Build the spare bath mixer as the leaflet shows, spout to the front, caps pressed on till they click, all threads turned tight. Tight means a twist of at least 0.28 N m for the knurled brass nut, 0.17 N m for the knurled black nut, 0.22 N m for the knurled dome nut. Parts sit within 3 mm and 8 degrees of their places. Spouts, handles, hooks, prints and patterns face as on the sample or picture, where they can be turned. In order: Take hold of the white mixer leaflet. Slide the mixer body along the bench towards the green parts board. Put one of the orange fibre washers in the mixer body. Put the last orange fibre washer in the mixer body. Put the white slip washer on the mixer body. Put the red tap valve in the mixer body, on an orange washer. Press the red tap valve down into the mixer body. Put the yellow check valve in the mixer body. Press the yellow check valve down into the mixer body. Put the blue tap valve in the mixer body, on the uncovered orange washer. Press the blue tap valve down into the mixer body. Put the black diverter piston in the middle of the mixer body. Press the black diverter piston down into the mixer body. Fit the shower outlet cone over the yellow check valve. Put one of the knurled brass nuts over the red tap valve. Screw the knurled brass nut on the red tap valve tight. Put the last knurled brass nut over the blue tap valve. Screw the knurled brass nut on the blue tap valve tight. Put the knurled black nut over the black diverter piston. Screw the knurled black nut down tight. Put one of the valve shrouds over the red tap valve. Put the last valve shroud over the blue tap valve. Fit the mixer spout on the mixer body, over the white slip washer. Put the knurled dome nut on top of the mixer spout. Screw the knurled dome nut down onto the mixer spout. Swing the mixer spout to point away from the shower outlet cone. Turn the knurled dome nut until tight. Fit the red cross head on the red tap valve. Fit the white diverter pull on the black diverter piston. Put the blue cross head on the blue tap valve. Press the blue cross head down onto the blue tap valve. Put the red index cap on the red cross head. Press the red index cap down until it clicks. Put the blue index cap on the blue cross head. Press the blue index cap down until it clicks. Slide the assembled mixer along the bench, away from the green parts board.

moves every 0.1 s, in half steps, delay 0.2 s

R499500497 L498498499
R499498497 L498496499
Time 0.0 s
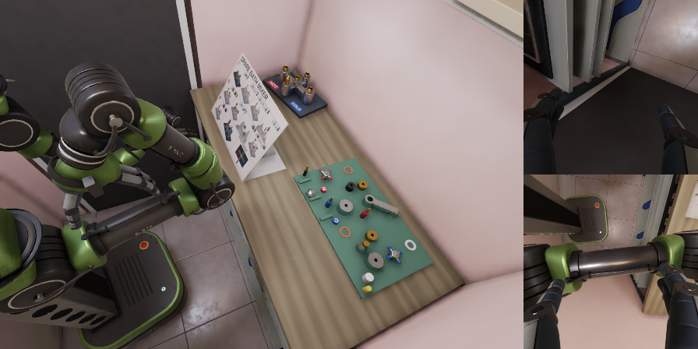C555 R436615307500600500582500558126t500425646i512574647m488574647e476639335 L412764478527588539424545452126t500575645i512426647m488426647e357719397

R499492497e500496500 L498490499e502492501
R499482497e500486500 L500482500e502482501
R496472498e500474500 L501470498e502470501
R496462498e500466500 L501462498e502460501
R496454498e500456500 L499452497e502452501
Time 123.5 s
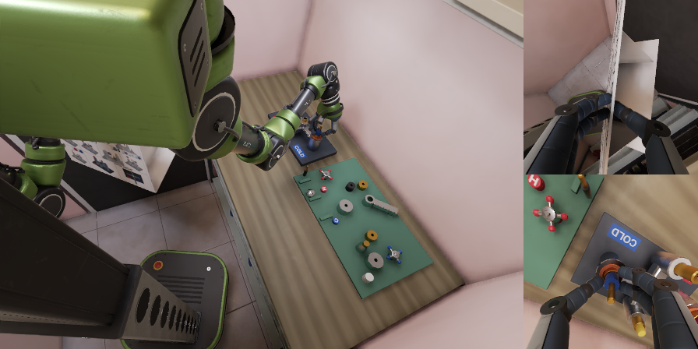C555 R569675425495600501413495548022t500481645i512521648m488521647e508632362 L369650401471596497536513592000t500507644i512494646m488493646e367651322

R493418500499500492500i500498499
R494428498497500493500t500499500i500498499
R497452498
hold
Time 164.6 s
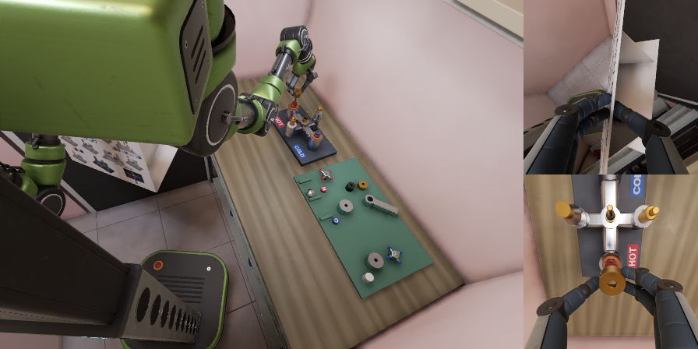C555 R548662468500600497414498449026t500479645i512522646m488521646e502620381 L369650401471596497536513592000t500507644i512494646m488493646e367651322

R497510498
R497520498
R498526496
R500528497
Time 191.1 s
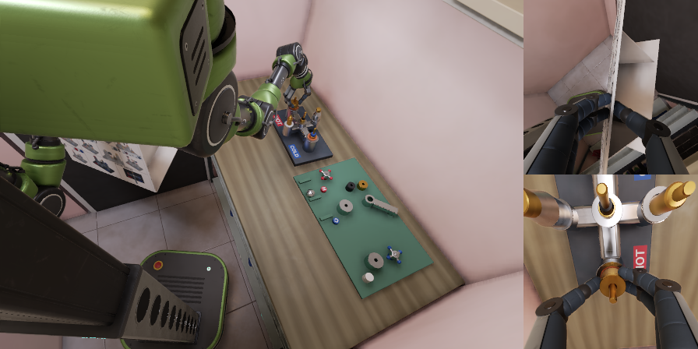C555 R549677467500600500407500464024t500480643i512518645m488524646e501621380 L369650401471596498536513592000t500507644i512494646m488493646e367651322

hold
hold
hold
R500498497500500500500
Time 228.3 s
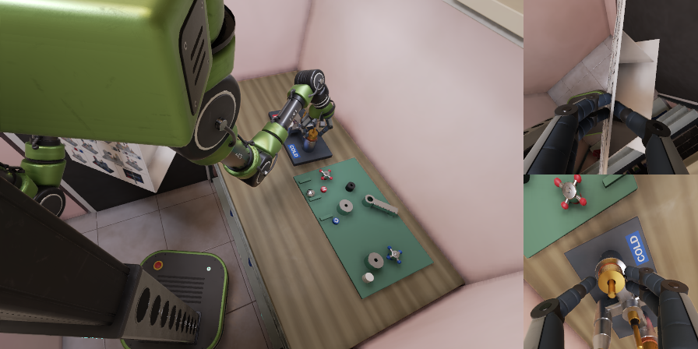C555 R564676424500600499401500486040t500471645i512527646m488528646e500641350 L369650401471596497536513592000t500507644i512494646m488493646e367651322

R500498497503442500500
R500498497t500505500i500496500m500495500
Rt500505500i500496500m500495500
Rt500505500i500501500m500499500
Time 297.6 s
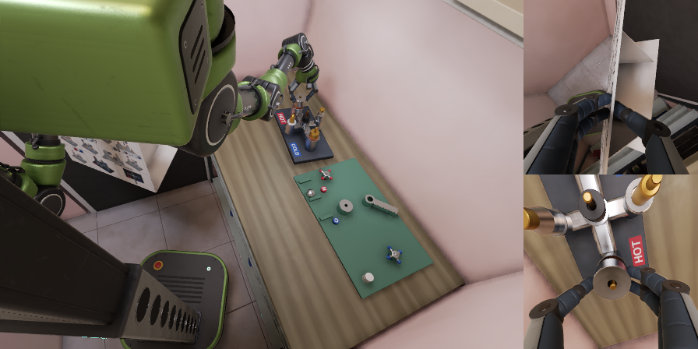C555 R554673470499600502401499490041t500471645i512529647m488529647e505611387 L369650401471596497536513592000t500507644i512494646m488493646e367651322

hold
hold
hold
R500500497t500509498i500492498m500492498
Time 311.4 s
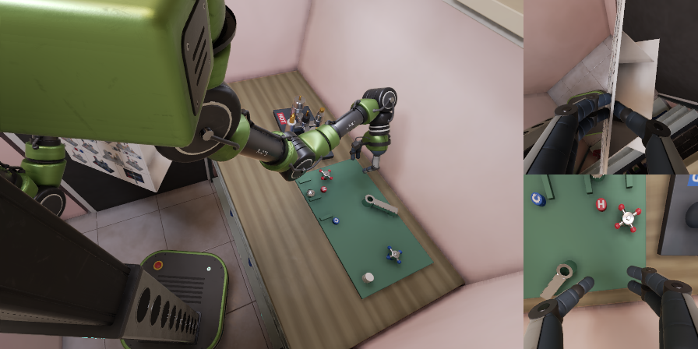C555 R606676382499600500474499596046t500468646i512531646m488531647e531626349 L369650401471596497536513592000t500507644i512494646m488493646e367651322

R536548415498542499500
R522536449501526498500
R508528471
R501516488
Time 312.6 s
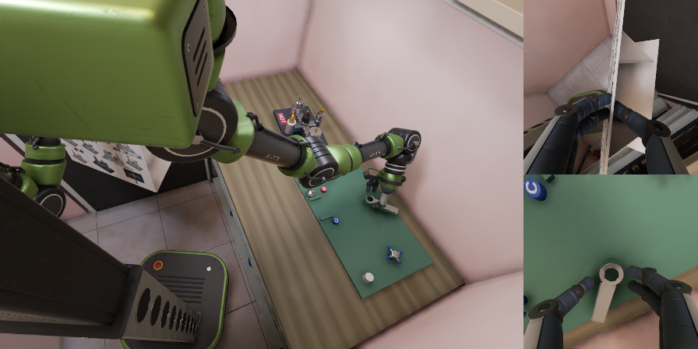C555 R615691362500600500509500600046t500468646i512531646m488531647e539621344 L369650401471596498536513592000t500507644i512494646m488493646e367651322

hold
hold
Rt500504500i500496500m500496500
Rt500505500m500495500
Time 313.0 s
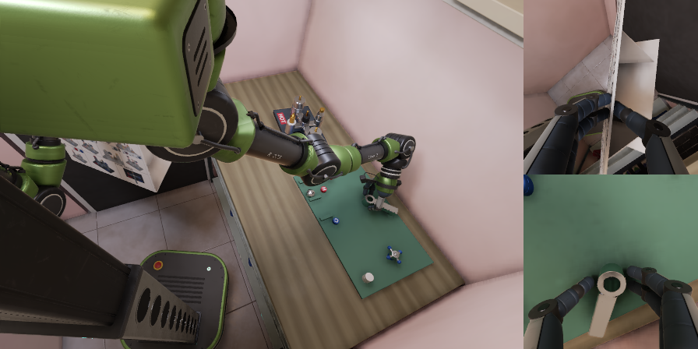C555 R615696362500600500509500600046t500468646i512531646m488531647e540620344 L369650401471596497536513592000t500507644i512494646m488493646e367651322

Rt500505500i500496500m500495500
Rt500505500i500496500m500495500
Rt500505500i500496500m500495500
Rt500505500i500496500m500495500
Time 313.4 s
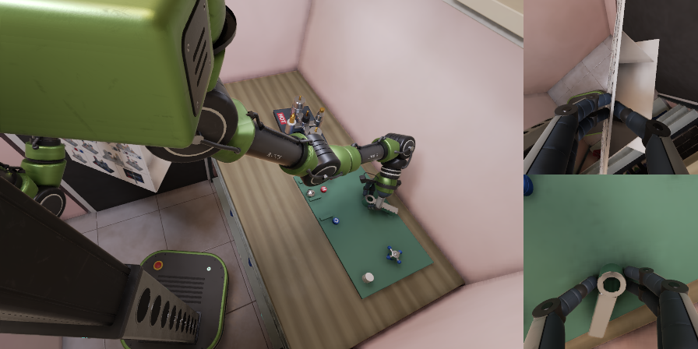C555 R615696362500600500509500600036t500473646i512527646m488526647e540620344 L369650401471596497536513592000t500507644i512494646m488493646e367651322

Rt500501500i500496501m500499500
Rt500506498i500497499m500496499
Rt500517494i500489497m500487496
Rt500527488i500481493m500479492
Rt500529486i500478491m500477491
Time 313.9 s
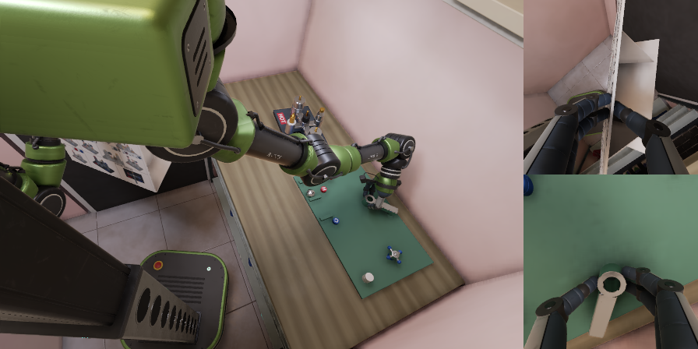C555 R615696362500600500509500600030t500476645i512523647m488524647e540620344 L369650401471596497536513592000t500507644i512494646m488493646e367651322

R498498499i500477491m500476491
Rt500527488
hold
hold
R497470500
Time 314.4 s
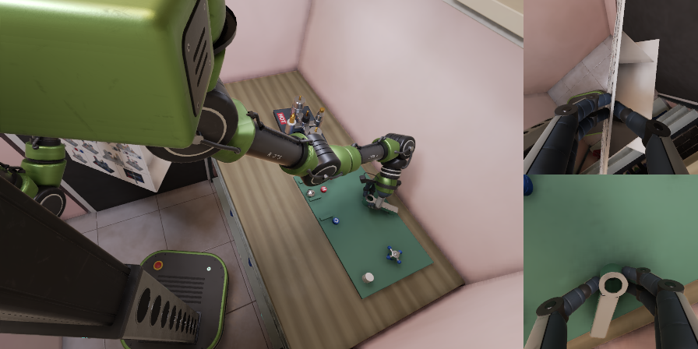C555 R615696362500600500509500600027t500479644i512523646m488523646e540620344 L369650401471596497536513592000t500507644i512494646m488493646e367651322

R498442506502504497500
R498424530510518483500
R495422558520536465500
R490428582531550453500
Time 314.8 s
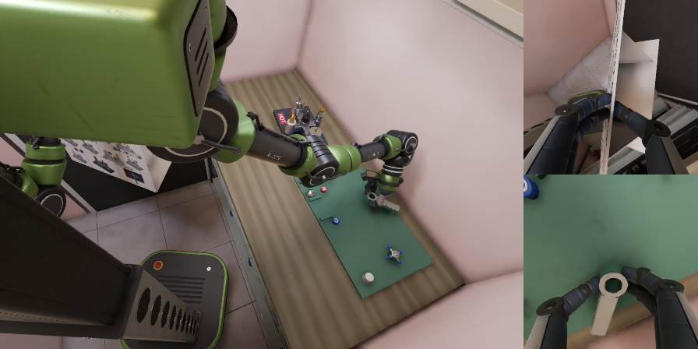C555 R615691363501600500510500600027t500479644i512523646m488523647e539621344 L369650401471596497536513592000t500507644i512494646m488493646e367651322

R487434594540556452500
R482438600547558455500
R480438604555558461500
R476438606562556466500
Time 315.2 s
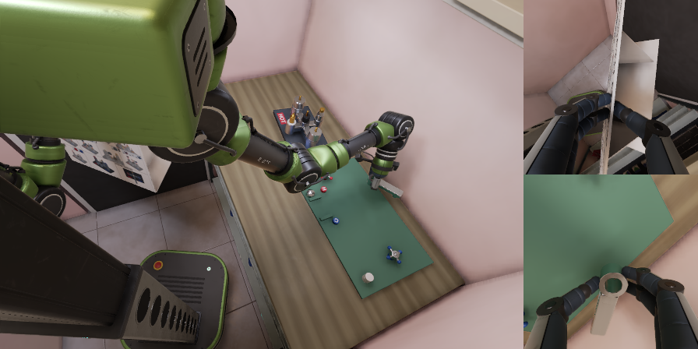C555 R615680377527595514533477591027t500479644i512523646m488523647e530629344 L369650401471596497536513592000t500507644i512494646m488493646e367651322

R467438607568554475500
R459438608572552485500
R450438610574550497500
R440436610573548511500
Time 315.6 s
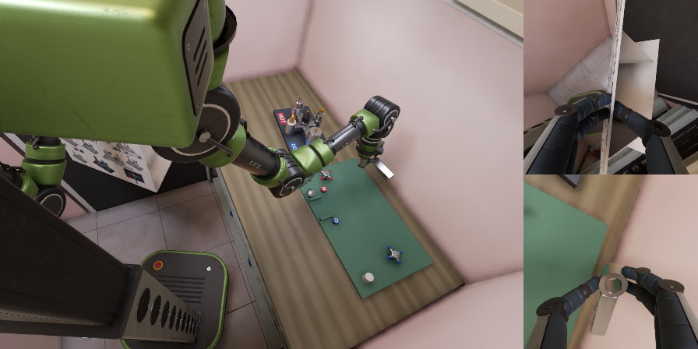C555 R611670395552580532551442563027t500479644i512523646m488523647e521635343 L369650401471596497536513592000t500507644i512494646m488493646e367651322

R432436609572546523500
R421436606568546536500
R411436599559546548500
R405438591548546557500
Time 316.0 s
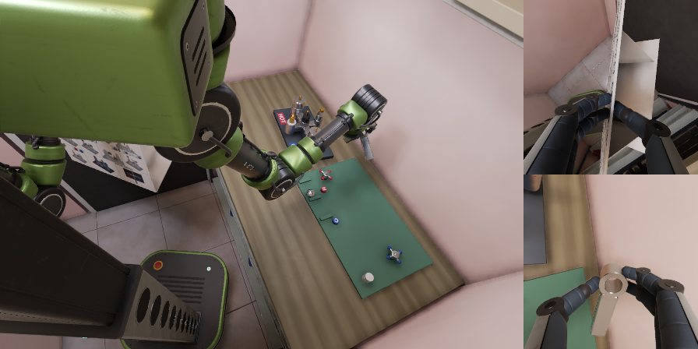C555 R600658417558566548570429513027t500479644i512523646m488523647e514638343 L369650401471596497536513592000t500507644i512494646m488493646e367651322

R398442584536546563500t500526489m500475490
R395452574524548569500
R392464565513550571500
R391484555500552572500
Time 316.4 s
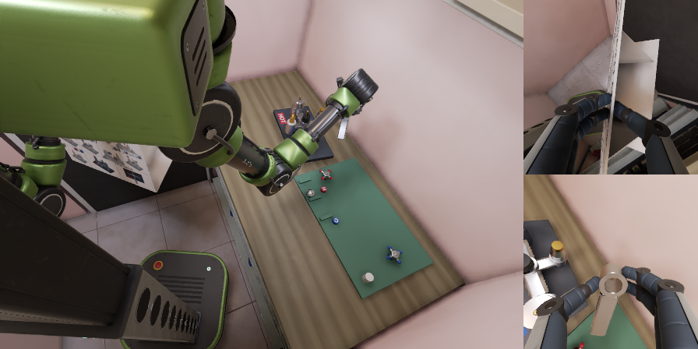C555 R586650430550571550586453480027t500479644i512523646m488523646e513638346 L369650401471596497536513592000t500507644i512494646m488493646e367651322

R391502545490554569500
R393524536479556566500
R392540530472556563500
R395548526465558556500
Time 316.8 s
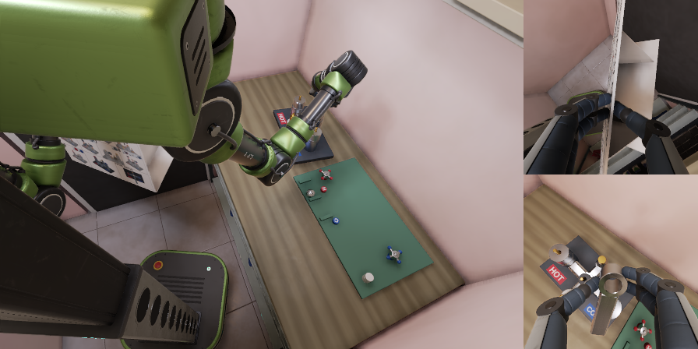C555 R568648439531587537588489453027t500479644i512523646m488523646e513636352 L369650401471596497536513592000t500507644i512494646m488493646e367651322

R399550521458558548500
R415548515460548535500
R436542510470536525500
R463528503482522514500
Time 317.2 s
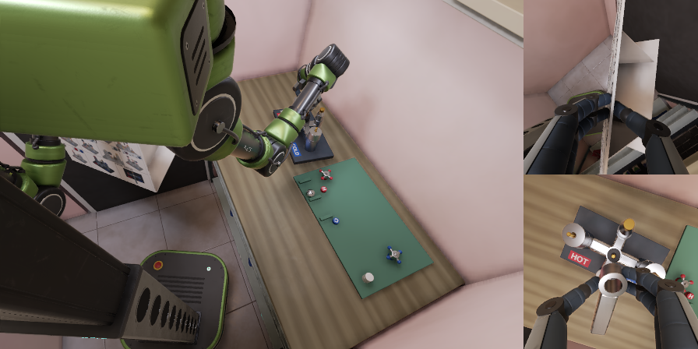C555 R550657443510599511569501428027t500479644i512523646m488523646e510634358 L369650401471596497536513592000t500507644i512494646m488493646e367651322

hold
R495502496
hold
hold
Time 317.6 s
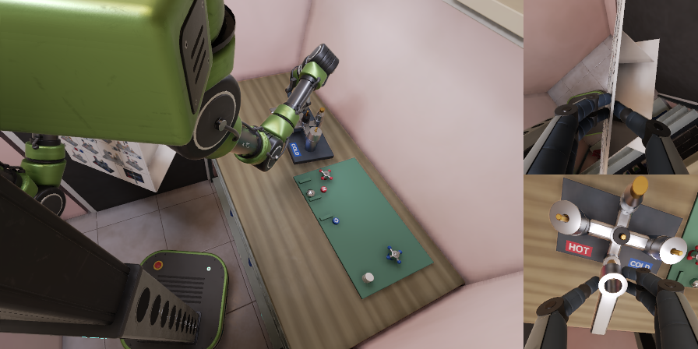C555 R544662444502600499559498419027t500479644i512523646m488523646e508633361 L369650401471596497536513592000t500507644i512494646m488493646e367651322

hold
hold
hold
hold
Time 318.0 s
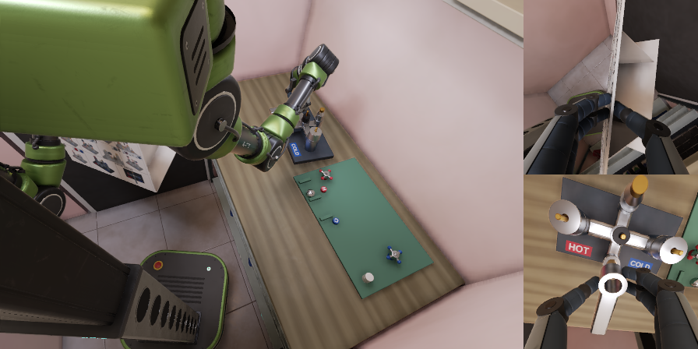C555 R544662444502600499559498419027t500479644i512523646m488523646e508633361 L369650401471596497536513592000t500507644i512494646m488493646e367651322

hold
hold
R498504499494498505500
R498512499490498507500
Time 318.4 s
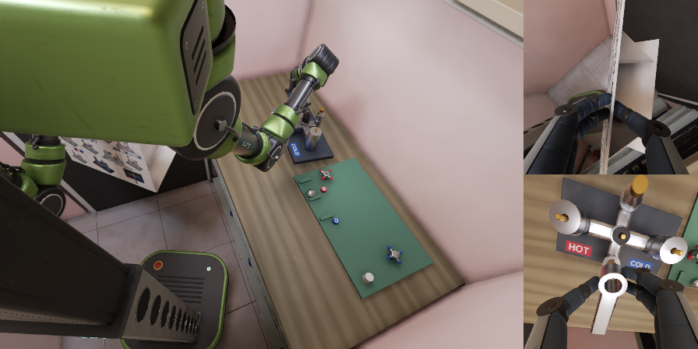C555 R544662444502600499559498419027t500479644i512523646m488523646e508633361 L369650401471596497536513592000t500507644i512494646m488493646e367651322

R498522499490498507500t500526489i500476491
R498528499
R498528499
R498524499
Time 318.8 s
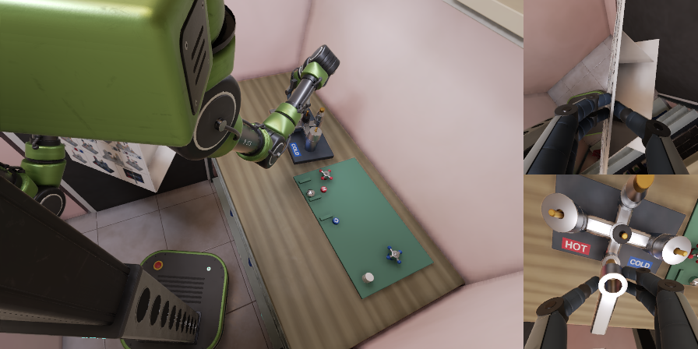C555 R544665444498600495560497420027t500479644i512523646m488523646e509631363 L369650401471596497536513592000t500507644i512494646m488493646e367651322

hold
hold
R500502497
hold
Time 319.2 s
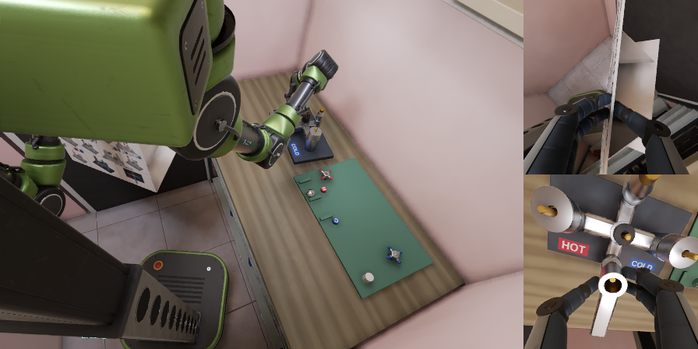C555 R544669444498600494560496420027t500479644i512523646m488523646e509631363 L369650401471596498536513592000t500507644i512494646m488493646e367651322

hold
R500508497
R498516499
R498524499500498500500
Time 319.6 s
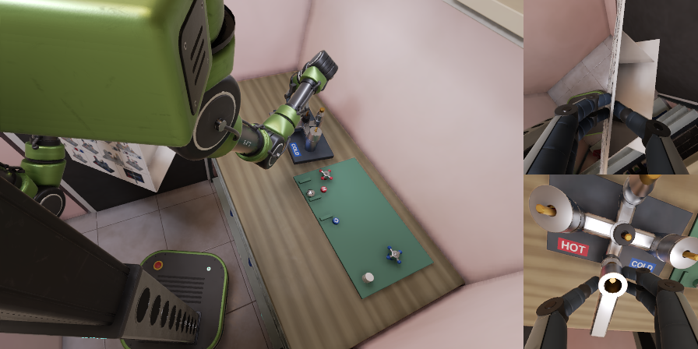C555 R544669444498600494560496420027t500479644i512523646m488523646e509632363 L369650401471596497536513592000t500507644i512494646m488493646e367651322

R498528499
R501530498
R501530498
R501530498i500476490m500474490
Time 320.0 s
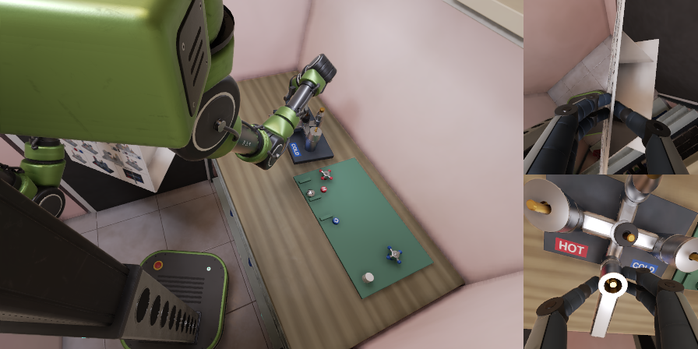C555 R544672444498600494561496421027t500479644i512523646m488523646e508632363 L369650401471596498536513592000t500507644i512494646m488493646e367651322

R500528500
R500522500
hold
R500516500498500499500
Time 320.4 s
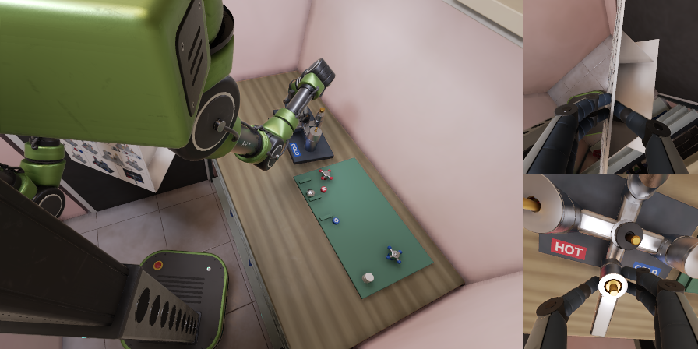C555 R544676444498600494561497421027t500479644i512523645m488523646e508632362 L369650401471596498536513592000t500507644i512494646m488493646e367651322

hold
Rt500528486i500478492m500476491
hold
R500512497t500515495i500488497m500487497
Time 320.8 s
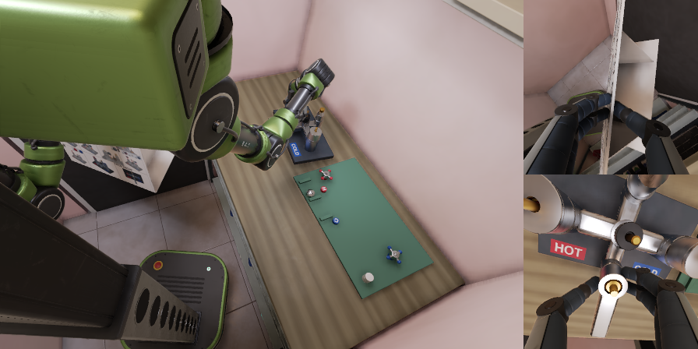C555 R544676444499600494560496420027t500479644i512522645m488523646e508632362 L369650401471596498536513592000t500507644i512494646m488493646e367651322

R500504497t500499501i500499500m500499500
R500502497t500497501i500501500m500501500
R500500497t500496500i500502500m500502500
Rt500496500i500503500m500503500
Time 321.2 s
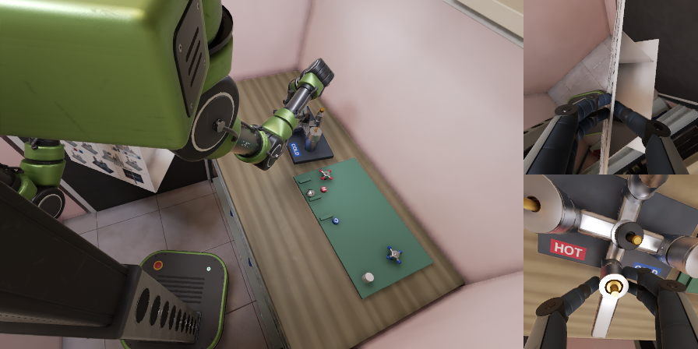C555 R544676444499600494560495420030t500478645i512524646m488525647e508632362 L369650401471596497536513592000t500507644i512494646m488493646e367651322

Rt500494500i500505500m500504499
Ri500503501m500504500
Rt500497501m500502500
R500482497t500498501
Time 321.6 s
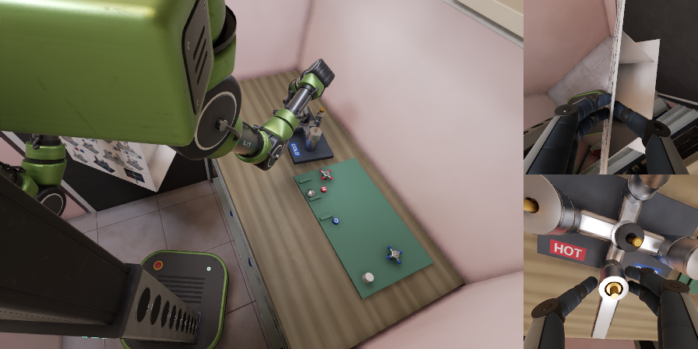C555 R544676444499600494561496421041t500471645i512529646m488529646e508632362 L369650401471596497536513592000t500507644i512494646m488493646e367651322

R500456497
R502432494504492495500t500502500i500498500m500498500
R504426484509480491500t500507498i500495499m500494499
R509440470519462484500t500503500i500498500m500498500
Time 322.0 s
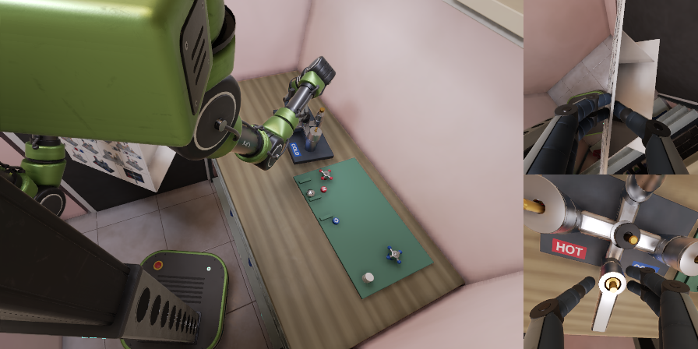C555 R544673444499600494561496421043t500469646i512529647m488530647e508632362 L369650401471596497536513592000t500507644i512494646m488493646e367651322

R516464457526444477500t500499500i500501500
R519484450529432469500
R520494448530424462500i500501500
R520498448528424458500
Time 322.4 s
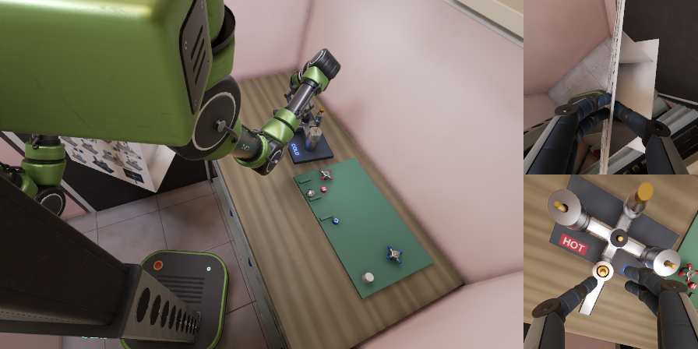C555 R546664440509599506577497436038t500472645i512527646m488527646e508634359 L369650401471596497536513592000t500507644i512494646m488493646e367651322

R519500447524424453500
R519502447519426450500
R518504444511426447500
R518508444505428442500
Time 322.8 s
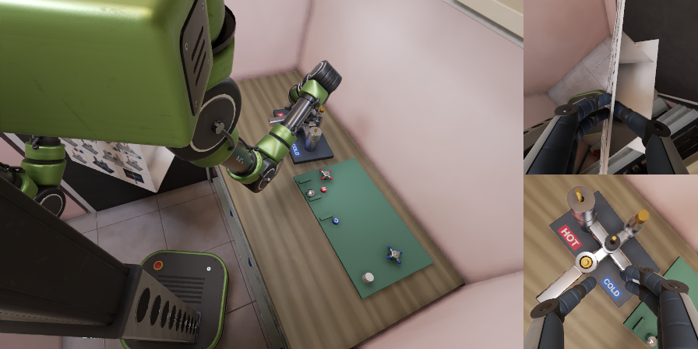C555 R550663432526592529594482472039t500471645i512528646m488527646e504640349 L369650401471596497536513592000t500507644i512494646m488493646e367651322

R517510443502430440500
R515512445497434436500
R515514445490436436500
R514514443482438436500
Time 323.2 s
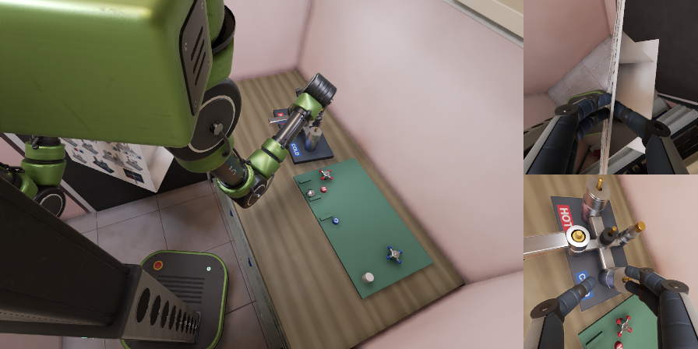C555 R554665423539580546587452509039t500471645i512528646m488527646e497645340 L369650401471596497536513592000t500507644i512494646m488493646e367651322

R514516443478438435500
R513516445472440436500
R511516444465440435500
R511516444458442438500
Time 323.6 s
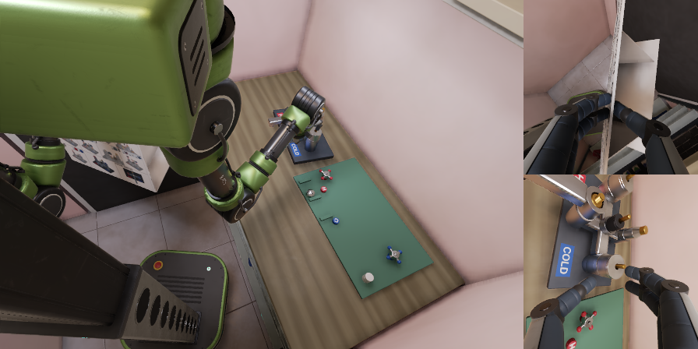C555 R557667414549568555555427541039t500471645i512528646m488527646e490649331 L369650401471596497536513592000t500507644i512494646m488493646e367651322

R509518443453444442500
R511518444450444447500
R508520444447444450500
R510518445444444455500
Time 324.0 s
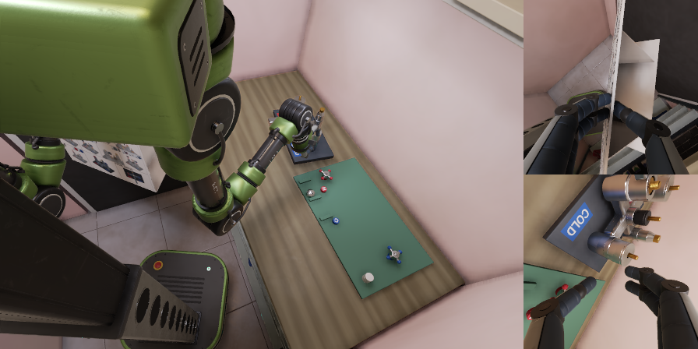C555 R559670405553563557510429569039t500471645i512528646m488527646e482651322 L369650401471596497536513592000t500507644i512494646m488493646e367651322

R507520446440444460500
R507520446437442464500
R506520447435442468500
R506520447434440475500
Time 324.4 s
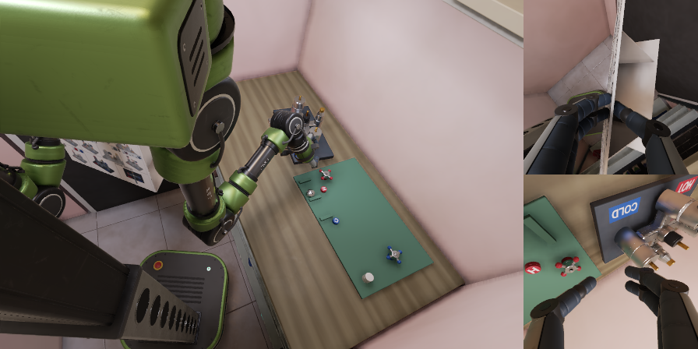C555 R561674395551569552465462585039t500471645i512528646m488527646e476651315 L369650401471596497536513592000t500507644i512494646m488493646e367651322

R505520449436438483500
R503522451437436489500
R503522451437434494500
R501524451440432498500
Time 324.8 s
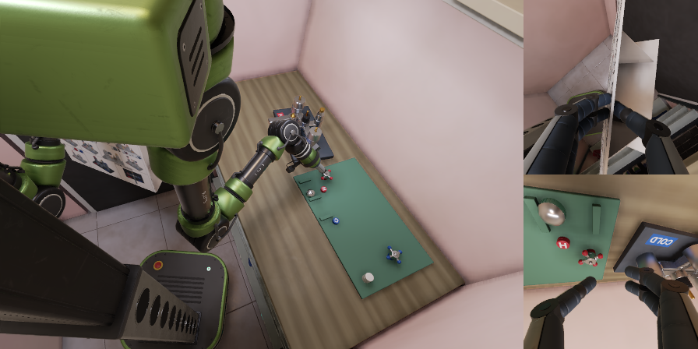C555 R561677388544579542436494577039t500471645i512528646m488527646e474651312 L369650401471596497536513592000t500507644i512494646m488493646e367651322

R501522451442430505500
R500522453446426510500
R500524456448426514500
R500526456453424518500
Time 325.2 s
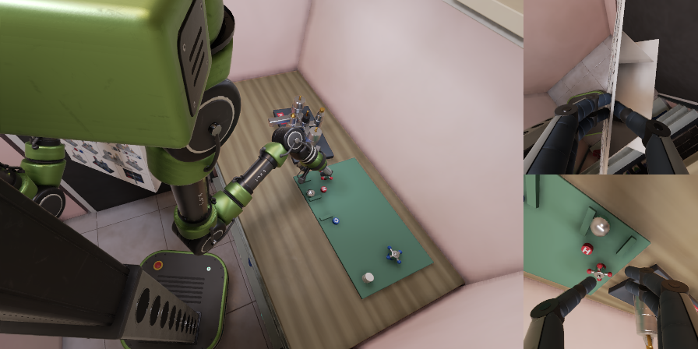C555 R561682380531591528412516544039t500471645i512528646m488527646e472651310 L369650401471596497536513592000t500507644i512494646m488493646e367651322

R500526456458422524500
R499524460464426526500
R501520468470436525500
R500520476478454516500
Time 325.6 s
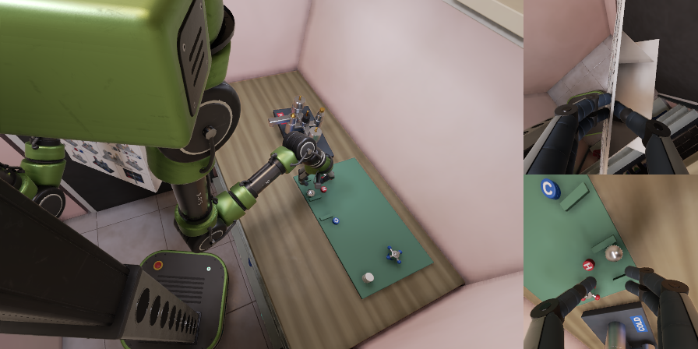C555 R561686373511599511401511499039t500471645i512528646m488527646e472651311 L369650401471596497536513592000t500507644i512494646m488493646e367651322

R500522483487474511500
R497520488
R497512493
hold
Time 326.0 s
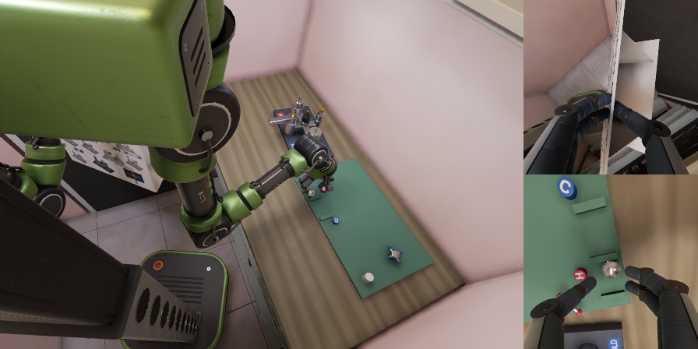C555 R561690369500600500404500473039t500471645i512528646m488527646e475651314 L369650401471596497536513592000t500507644i512494646m488493646e367651322

hold
hold
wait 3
R501500498
hold
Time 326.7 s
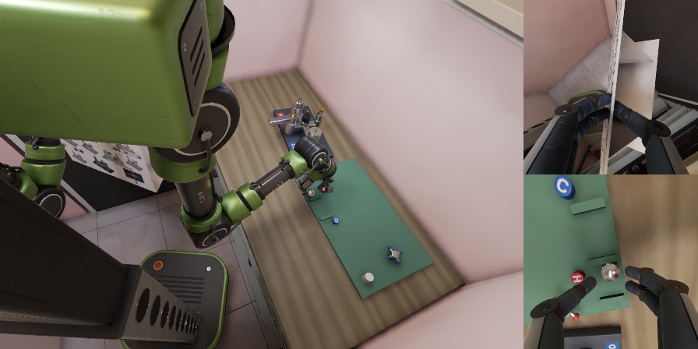C555 R561691368499600500404499472039t500471645i512528646m488527646e475651314 L369650401471596497536513592000t500507644i512494646m488493646e367651322

hold
hold
R498514499
R498530499501500498500
R498540499
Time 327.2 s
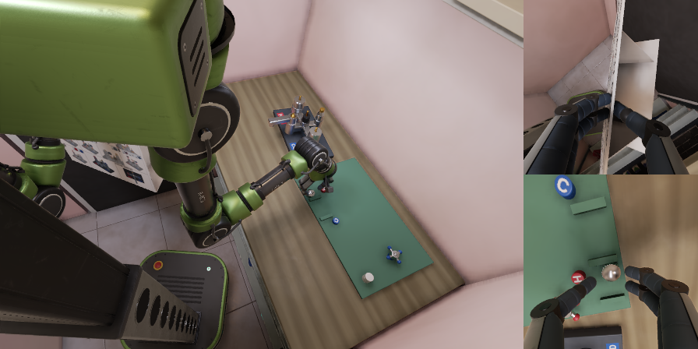C555 R561692368499600500404499472039t500471645i512528646m488527646e475651314 L369650401471596497536513592000t500507644i512494646m488493646e367651322

R498540499
R498526499
hold
hold
